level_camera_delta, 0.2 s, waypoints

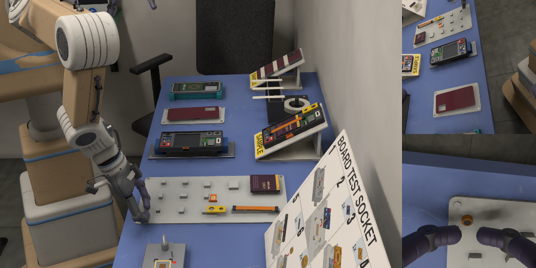R -169 784 973, 37 93 6, -3 -6 100, 13, tips 0 -15 130, 0 15 131. L -236 499 1536, 17 67 -73, -93 35 11, 126, tips 0 75 146, 0 -74 147. Base. Camera 800, -3 51 86, 100 6 0

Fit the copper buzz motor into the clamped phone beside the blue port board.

R500506499500500500501t500500499i500500500 L500500500500500500500 B500500500
